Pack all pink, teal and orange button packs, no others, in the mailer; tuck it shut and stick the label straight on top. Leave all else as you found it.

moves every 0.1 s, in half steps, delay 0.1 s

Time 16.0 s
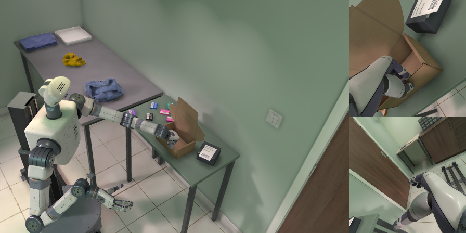C540 R470816479583528548550501413096t515488623i521606624m504606625r487607622l472604602e361862463 L526839593486597521418500443000t516462624i522450626m504450625r487451622l473451610e457821623

hold
L502502499500500500500
hold
hold
hold
L500500500500500500500
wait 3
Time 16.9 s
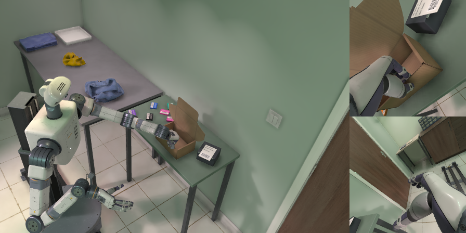C540 R471816479583528548550501413096t515488623i521606624m504606625r487607622l472604602e361862463 L526839593486597522418501443000t516462624i522450626m504450625r488451622l473451610e457820623

Lt499475489m501506497r501504498
Lt499488496i498508497m500503499r500502499
Lt500501500i500499500m499500500r500499500
Lt500502500i500498500m500498500r500497500l500497500
Lt500504500i501496500m500496500r500495500l500495500
Lt500510499i501485499m500489500r500488500l499483501
Lt499513500i500484500m500485500r500484500l499482500
Lt499507500i499489500
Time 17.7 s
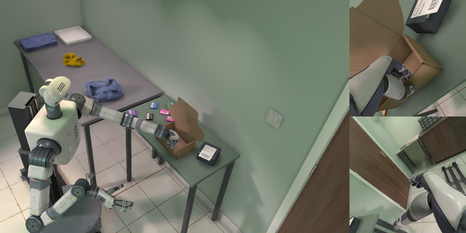C540 R471816479583528548550501413096t515488623i521606624m504606625r487607622l472604602e361862463 L526839593486597522418500443014t516470624i522440625m503442625r487442622l472440610e457821623

Lt500501500l501494499
Lt500498500
Ll500499500
L501488497t500501500i500499500m500499500r500499500l500498500e511466522
L500472500t500501500e519436538
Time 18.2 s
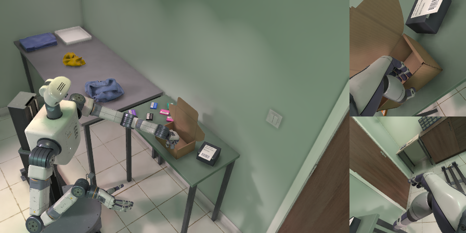C540 R471816479583528548550502413096t515488623i521606624m504606625r487607622l472604602e361862463 L526839592485597522418500443026t515474624i521433626m504433625r487432622l473430609e457821623

L500444504500500500500e522410540
L499420503e520394532
L498424501e513410522
L498462501
hold
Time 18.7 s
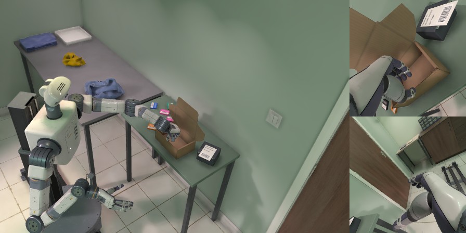C540 R470816479583528548550501413096t515488623i521606624m504606625r487607622l472604602e361862463 L526824593486597522418501443027t515475624i521432626m504432625r487431622l473429609e462799631

hold
hold
Li500499500
Lt500505501i499493501m500504497r500502499
Lt500517502i498481502m501517485r501514491l501506499
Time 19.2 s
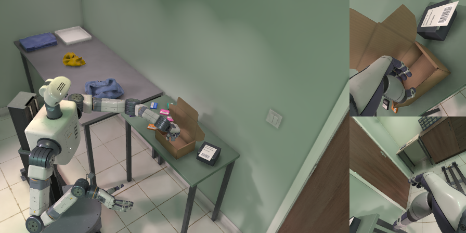C540 R471816479583528548550501413096t515488623i521606624m504606625r487607622l472604602e361862463 L526823593486597522418500443028t515475624i521431626m504432625r487431622l473429609e462798631

Lt500529501i496471500m502522468r502528472l504522487
Lt500531498i495472497m502517460r502524458l507533466
Li496482496m501508471r502512458l505522457
Lm500500484r501502475l501507469
Lm500500492l500499485
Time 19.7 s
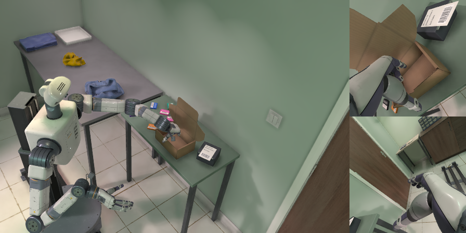C540 R471816479583528548550502413096t515488623i521606624m504606625r487607622l472604602e361862463 L526823593486597522418500443069t515510624i515395624m506457580r490460573l479462569e462798631

Lr500499497l500500495
L495496507498502501500t500490501i500506502r500499498l500500497
L471482536496510500500t500484501i500511502l500500498e487488564
L447468569493518499500i500512501e470482615
L435462590490522498500t500489500i500511500e455468636
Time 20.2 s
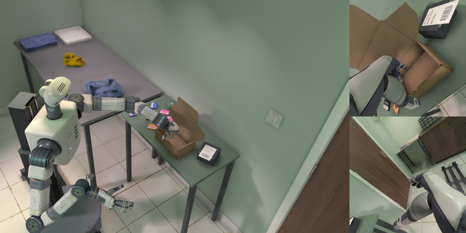C540 R471816478583528548550502413096t515488623i521606624m504606625r487607622l472604602e361862463 L522821597487597521415500447054t515499625i515404626m506456574r490459566l479461560e461798636

L434464593490524498500t500494500i500509500e441452638
L439468593492524497500t500492500i500504500e429450631
L444472594494522496500t501484499i501512500m500500497r500500497l500500498e420470618
L448474599496520496500t500495500i500504500m501500500r500500499l500500499e413488605
L453480603497520495500t500505500i499500500m500500501r500500501l501500500e406496595
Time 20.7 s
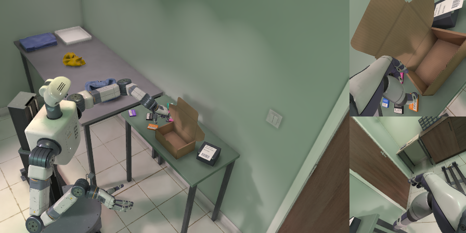C540 R471816478583528548550502413096t515488623i521606624m504606625r487607622l472604602e361862463 L507813621494599516406500466030t515483624i516418626m506456573r490459565l478461559e445788670

L458486605499520494500
L465492606503518492500l500500501
L475496608505514493500
L486504612508512494500
L496512609513510494500
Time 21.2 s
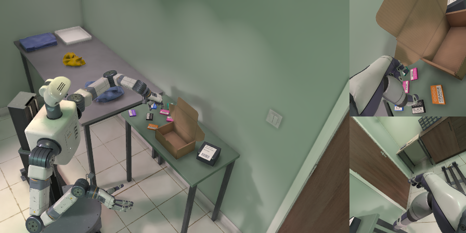C540 R470816479583528548550501413096t515488623i521606624m504606625r487607622l472604602e361862463 L499810649503598518402506481040t515491624i515416626m506456574r490459566l479461560e419788692

L504520607515508495500
L514526605516506497500
L524534604517502498500
L534538597519500502500
L541544591521500503500
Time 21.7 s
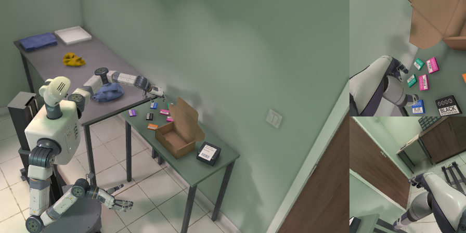C540 R470816479583528548550501413096t515488623i521606624m504606625r487607622l472604602e361862463 L502817677507595531401511488040t515491624i515416626m506456574r490459566l478461560e403789698

L548548588522500505500
L552552584521498507500
L559554578521498510500
L563556574521498512500
L568558569520496513500
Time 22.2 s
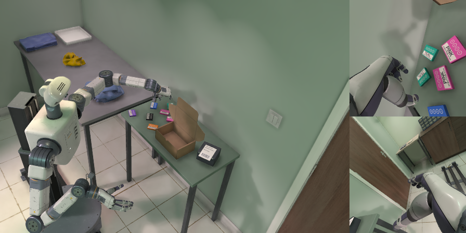C540 R471816479583528548550501413096t515488623i521606624m504606625r487607622l472604602e361862463 L515829701500588548401506489040t515491624i515416626m506456574r490459566l478461560e409792696

L562556559518496514500e573516462
L539536534511498508500
hold
hold
hold
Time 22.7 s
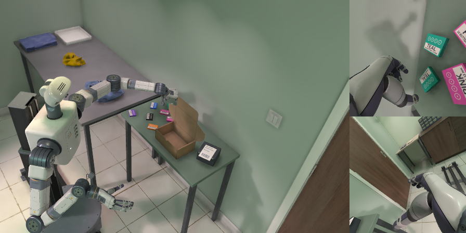C540 R471816479583528548550502413096t515488623i521606624m504606625r487607622l472604602e361862463 L525838711492582557401500487040t515491624i515416626m506456574r490459566l478461560e422795689

hold
hold
L502500499
L502500499
hold
L502500499
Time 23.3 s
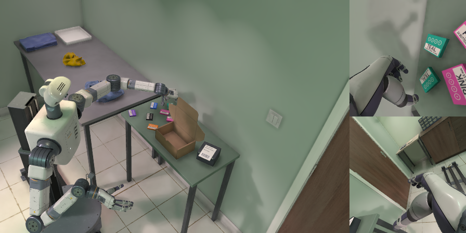C540 R471816479583528548550502413096t515488623i521606624m504606625r487607622l472604602e361862463 L525838711493582557401500487040t515491624i515416626m506456574r490459566l478461560e423795689

hold
hold
L500504500
L501524502
L501546502
L500556504
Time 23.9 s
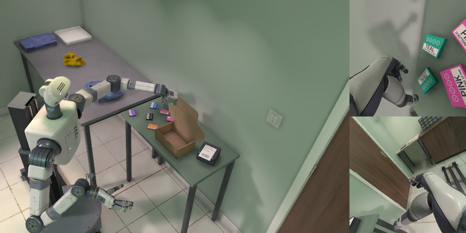C540 R470816479583528548550502413096t515488623i521606624m504606625r487607622l472604602e361862463 L525841711493582557401500487040t515491624i515416626m506456574r490459566l478461560e423796689

L500554504500498500500
L501540502
L500528500
L500520500
L500518500
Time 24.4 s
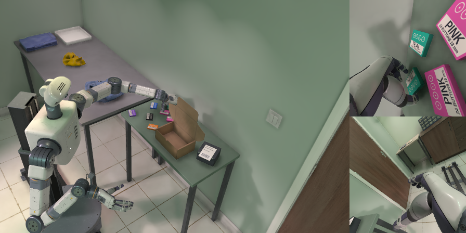C540 R471816479583528548550502413096t515488623i521606624m504606625r487607622l472604602e361862463 L525852712492582557401500486040t515491624i515416626m506456574r490459566l478461560e424800688

L500512500
L500508500
Li501499499
hold
Lt503500501i502499500
Lt502495500i501506500
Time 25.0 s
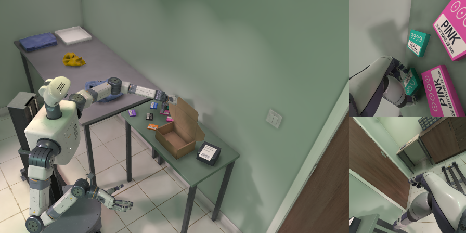C540 R470816478583528548550502413096t515488623i521606624m504606625r487607622l472604602e361862463 L526853711492582557401500486041t513491624i514415625m506456574r490459566l478461560e424800688

L499502503
Lt502496500
Lt502496500i501505500
L500502500i500505500
Lt501496500
Lt501496500i500505500
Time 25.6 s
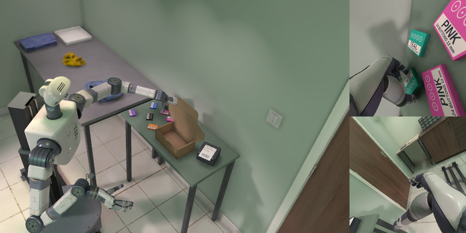C540 R470816478583528548550502413096t515488623i521606624m504606625r487607622l472604602e361862463 L526853711492582557401500486033t514487624i515421625m506456574r490459566l478461560e424800688

Lt502496500
Lt502496500i501504500
Lt502498500i501501500
Lt502494500i501506500m500500498r500500498l501500498
Lm500500497r500500497
Lt501493499i501507499m500500497l501500497
Lt501493499i501507499m500500497r500500497
Lm500500497r500500497l500500497
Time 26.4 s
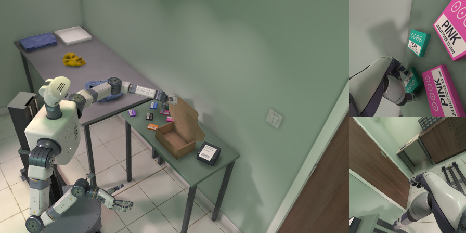C540 R470816478583528548550501413096t515488623i521606624m504606625r487607622l472604602e361862463 L526853711492582557401500486028t514484624i515425625m506456571r490460563l479461557e424800688

L498490501
L498470501500502500500m500500497r500500497l500499498
L496440497498506501500
L490418489496512502500
L477416471496516502500m500499498r499499499l500499499
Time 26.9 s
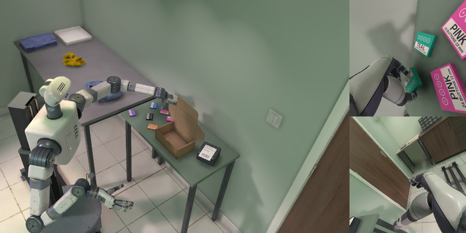C540 R471816479583528548550502413096t515488623i521606624m504606625r487607622l472604602e361862463 L525845711494582556401500489027t514483624i515425625m506456567r491460559l479460554e423799689

L461436448496516500500
L449454429496516500500
L440468418496516502500
L434472412495516503500
L433474410495516503500
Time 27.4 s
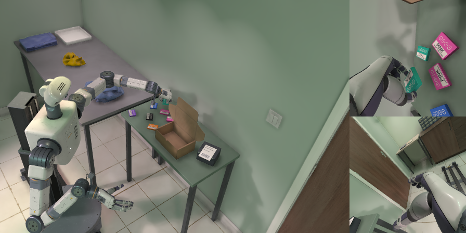C540 R471816479583528548550501413096t515488623i521606624m504606625r487607622l472604602e361862463 L513831695502584554400499504028t514483624i515425625m506455565r490459559l478459553e411793695

L433474408495516503500
L433476410495516503500
L441476411494516501500
L451478410494516501500
L472482411495516503500
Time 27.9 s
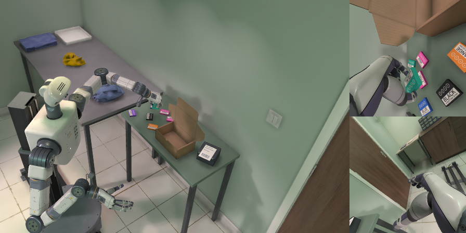C540 R471816479583528548550501413096t515488623i521606624m504606625r487607622l472604602e361862463 L497824672509586550402499519028t514483624i515425625m506455565r490459559l478459553e401790699

Re500500500 L496488415495516503500e533498490
L521492416495516503500
L545494420496516502500
L565500419496518502500
L577502422494518501500
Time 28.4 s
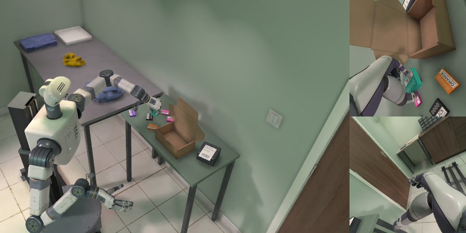C540 R470816479583528548550501413096t515488623i521606624m504606625r487607622l472604602e361862463 L501821650514588545406498533028t514483624i515425625m506455565r490459559l478459553e411790695

L582502422494516501500
L581502424496516500500
L580504427497516499500
L576512432496516500500
L558528445496512500500
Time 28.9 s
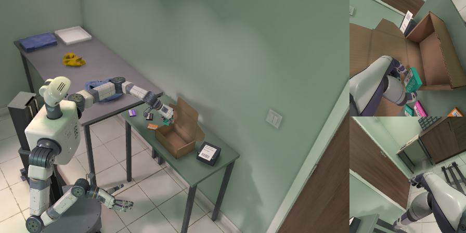C540 R471816479583528548550501413096t515488623i521606624m504606625r487607622l472604602e361862463 L522822629520590539412499547028t514483624i515425625m506455565r490459559l478459553e433794682

L538552464497508499500e523516475
L519572484
L507586496
L500590500
L500584500
